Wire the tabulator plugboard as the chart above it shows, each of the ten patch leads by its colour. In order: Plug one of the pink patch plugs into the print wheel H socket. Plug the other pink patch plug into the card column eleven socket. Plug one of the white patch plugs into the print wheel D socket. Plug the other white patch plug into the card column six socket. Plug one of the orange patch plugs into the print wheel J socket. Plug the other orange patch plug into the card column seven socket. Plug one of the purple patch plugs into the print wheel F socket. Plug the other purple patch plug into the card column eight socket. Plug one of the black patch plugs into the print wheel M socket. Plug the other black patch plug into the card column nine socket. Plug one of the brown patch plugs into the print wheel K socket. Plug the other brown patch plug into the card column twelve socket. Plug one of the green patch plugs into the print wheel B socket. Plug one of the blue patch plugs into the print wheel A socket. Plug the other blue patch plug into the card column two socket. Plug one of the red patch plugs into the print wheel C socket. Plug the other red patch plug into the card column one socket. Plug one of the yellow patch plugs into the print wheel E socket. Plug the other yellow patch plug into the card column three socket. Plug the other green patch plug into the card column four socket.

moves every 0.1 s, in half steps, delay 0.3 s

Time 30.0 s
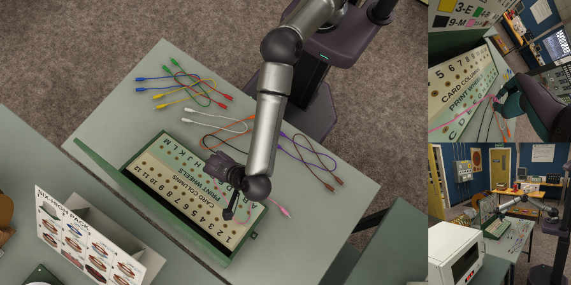C571 R507791329500597522413489548001t515534624i516556625m507545563r490543556l478542551e545705387

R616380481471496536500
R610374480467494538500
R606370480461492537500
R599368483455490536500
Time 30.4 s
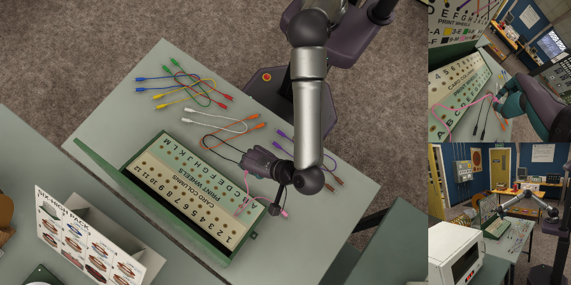C571 R528773326481598511416478549000t515536624i516554625m507545563r490543556l478542551e559691390

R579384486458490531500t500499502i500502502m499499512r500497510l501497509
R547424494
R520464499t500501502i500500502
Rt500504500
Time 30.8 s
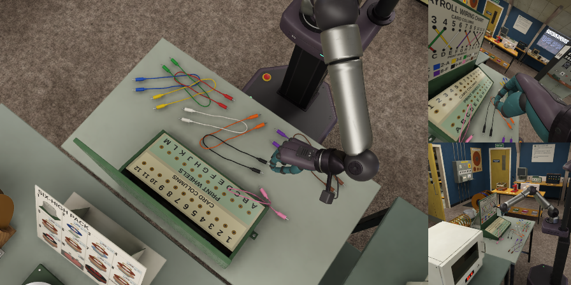C571 R544752321461591489419471551000t515540622i517550623m507545563r490543556l478542551e570680396

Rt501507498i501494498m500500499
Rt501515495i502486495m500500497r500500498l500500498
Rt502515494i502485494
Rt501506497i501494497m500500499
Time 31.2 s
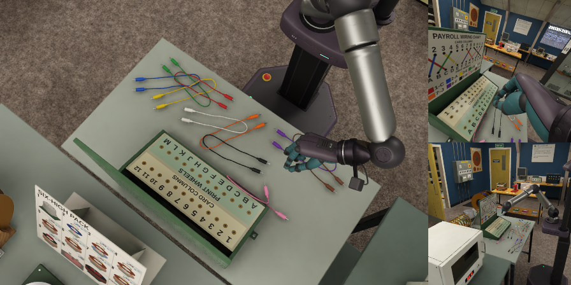C571 R548745320456587480420471552000t515540625i517553626m506544575r490540566l479539559e572678398

Rt501494499i499508500m500500502r500500501l500500501
Rt501487500i498516501r500500502
Ri499513501l500500502
Ri499508500
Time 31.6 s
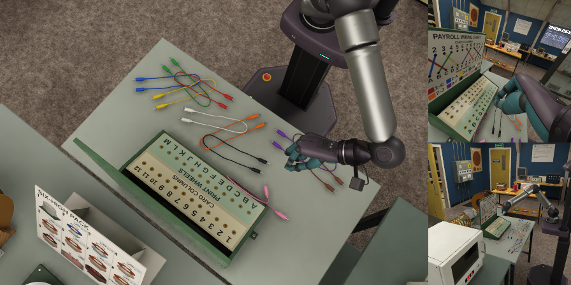C571 R548745320456587480420471552000t514541624i517551625m506544572r490540564l479539558e572678398

hold
hold
hold
hold
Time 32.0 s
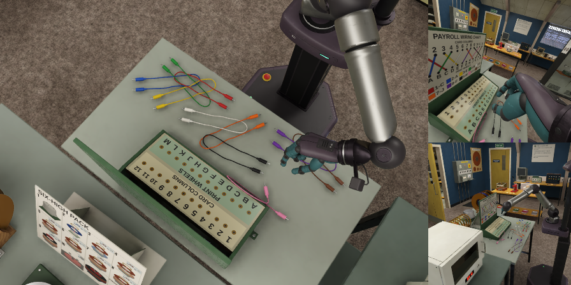C571 R548745320456587480420471552010t515529624i515565626m506544574r490540566l478539560e572678398

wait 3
R497498506
hold
Rt500501500
hold
hold
R499512504500498498500
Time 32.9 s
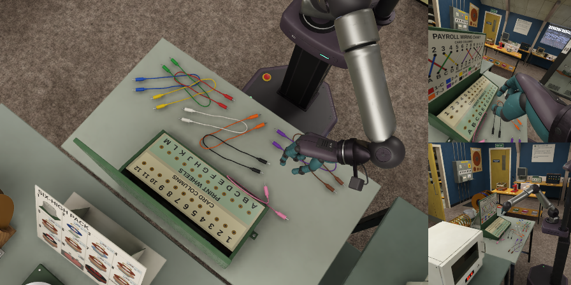C571 R548745320456587480420471552011t515529624i515565625m506544574r490540566l478539560e572678398

R497526504503494496500
R495556505505486491500
R493582507508478487500
R489614509513470482500
R487636508515462478500
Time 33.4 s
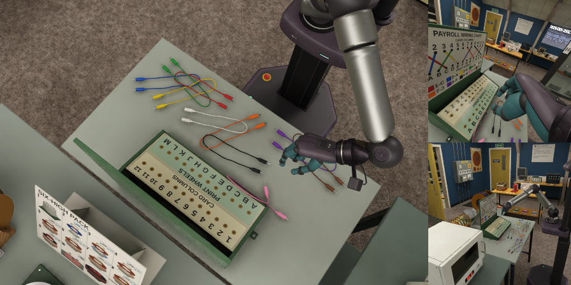C571 R548749320458589480417472549010t515529624i515565625m506544574r490540566l478539560e571679398

R487650508518458474500
R487656508518454474500
R489658509520456474500
R489660507519456476500
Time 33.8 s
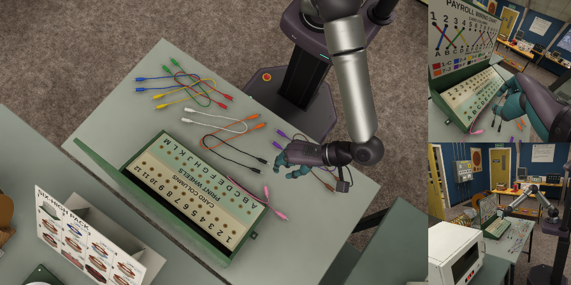C571 R546770320472594481407479530010t515529624i515565625m506544574r490540566l478539560e565681397

R489662507517458478500
R489660507515460480500
R491656507514464484500
R493648505512472487500
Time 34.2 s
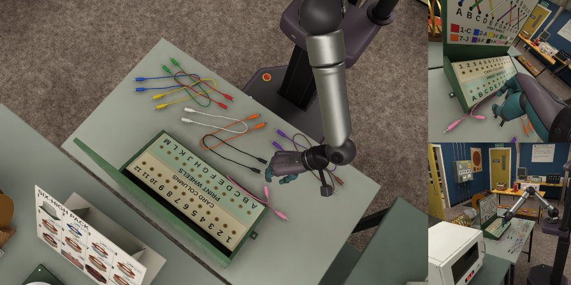C571 R545797321490599487401490504010t515529624i515565625m506544574r490540566l478539560e557689392

R495630505507480491500
R495606505
R497576504500494498500
R497548504
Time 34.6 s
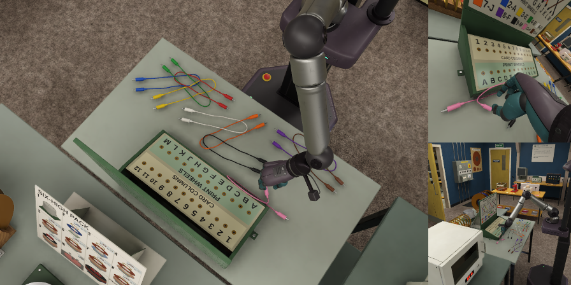C571 R544822322500600493401499486010t515529624i515565625m506544574r490540566l478539560e551702385

R499526504
hold
R500502502
hold
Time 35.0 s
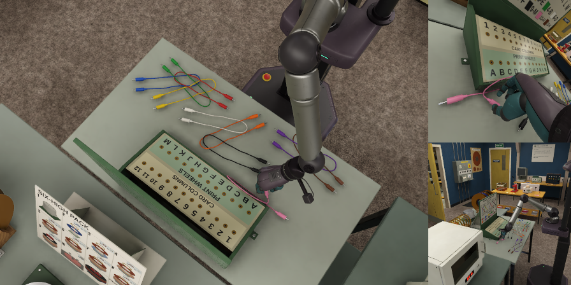C571 R544832322501600494401500484010t515529624i515565625m506544574r490540566l478539560e551710381

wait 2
R500510502502500500500
R502520500504500501500
R502524500
R502520500
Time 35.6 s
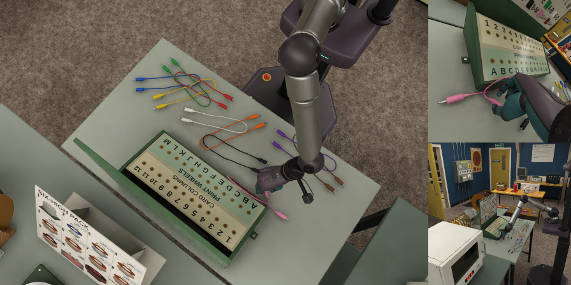C571 R544833322501600494401500484010t515529624i515565625m506544574r490540566l478539560e551710381

R500510502
hold
hold
Rt500504500i500496500
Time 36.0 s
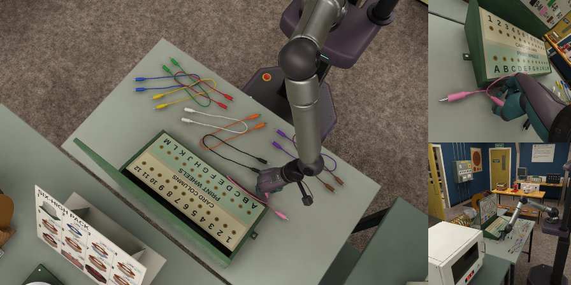C571 R544837322501600496401500484010t515529624i515565625m506544574r490540566l478539560e551713379

hold
hold
Rt500503500i501495500
Rt500503500
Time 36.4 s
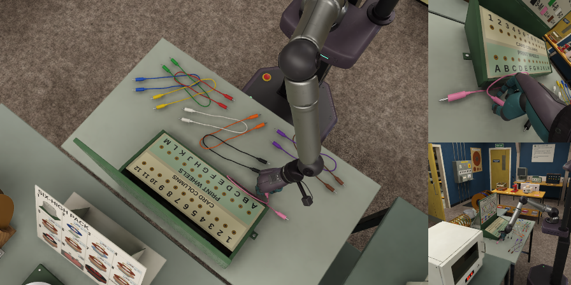C571 R544837322500600495401500484007t515532624i515563626m506544574r490540566l478539560e551713379

Rt500503500i501495500
Rt500504500i501494500
Rt500503499i501495498
Rt501510496i502488495m500500498r500501498l501500498
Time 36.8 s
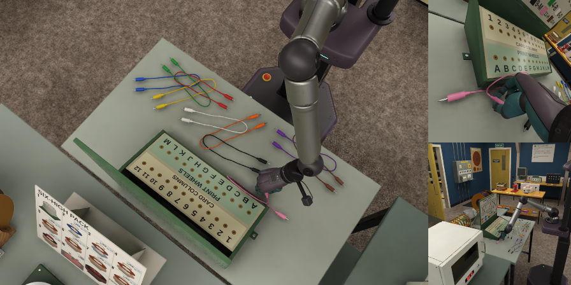C571 R544837322500600495401499484003t515534624i516560626m506544574r490540566l478539560e551713379

Rt502517493i503482492m500500497r500500497
Rt502518493m500500497l501500497
Rm500500497r500500497l501500497
Rm500500497r500500497
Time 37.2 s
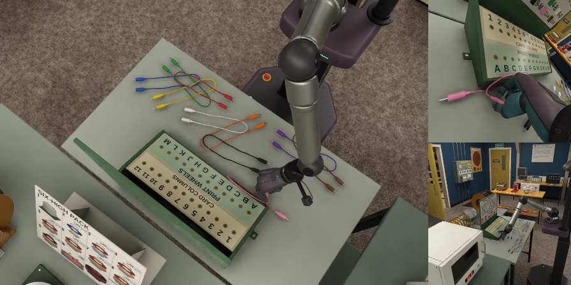C571 R544837322500600495401500484001t516535624i517557625m506544572r490540564l479539558e551714379

Rm500500497r500500497l500500498
Rm500500497r500500497l500500498
hold
Rm500500497r500501497l500501498
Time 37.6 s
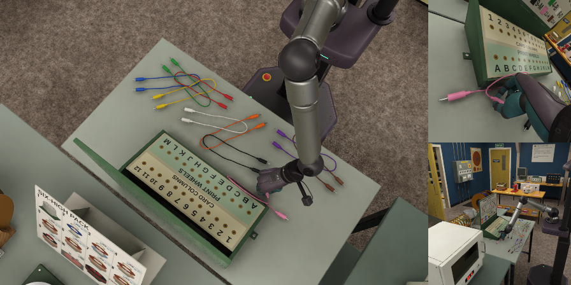C571 R544837322500600495401500484000t516536624i517557625m506544569r491540561l479539555e551713379

R500492502
R498480502496500499500m500500497l500501498
R498456502
R497424504m500501498r499501499l500501499
R500390502
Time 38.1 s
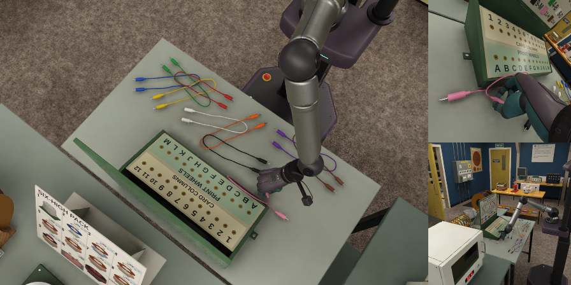C571 R544837322501600495401500484000t516536624i517558625m506544565r491541557l479540553e551713380

R500362500
R498344500500498500500t503517494r500502499l500501499
R496334497500496500500
R496330497502494498500
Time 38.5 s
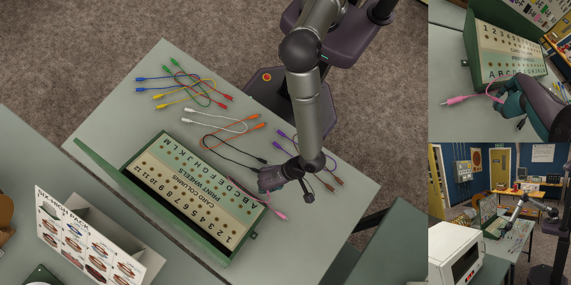C571 R544824322501600494401500484001t515536624i517558625m506545563r490542556l478541551e551702386

R497328496502492500500
R499330494502490500500
R505330493502488500500
R510330489502486500500
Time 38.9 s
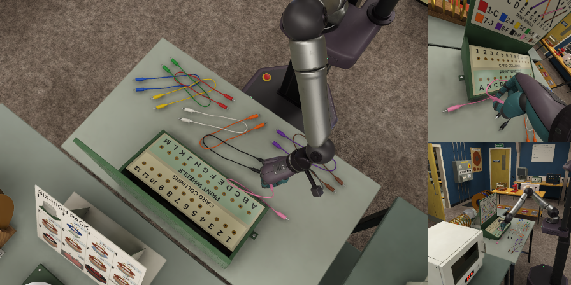C571 R543797321501600494402500482001t516536624i517557625m506545563r490543556l478542550e551686398

R518330484502486500500
R525332481502484500500
R529332478502484500500
R529332480502484500500
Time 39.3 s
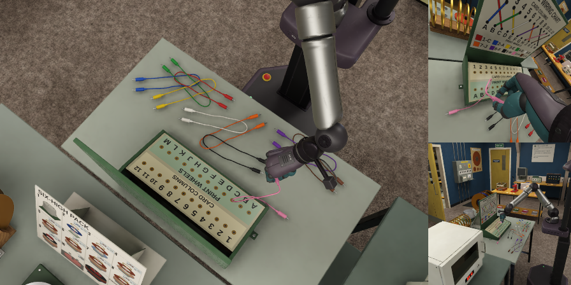C571 R544769319501600495403500475001t516536624i517557625m506545563r490543556l478542550e554676409

R527332481502484500500
R524332487502482500500
R521330493502482500500
R538344501502482500500
